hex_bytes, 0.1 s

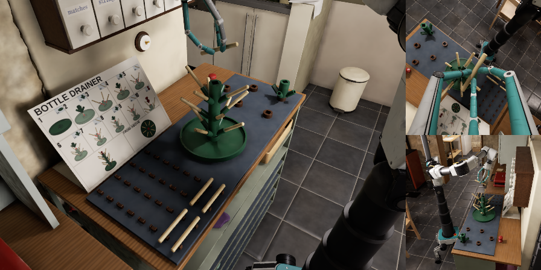R 42 323 730, 41 91 -9, -42 10 -90, 19, tips 0 -11 199, 16 10 200, -15 10 200. Camera 723, 0 66 75, 100 0 0

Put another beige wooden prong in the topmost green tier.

7D67618C78B48376BEFAB800800800800800800800800800
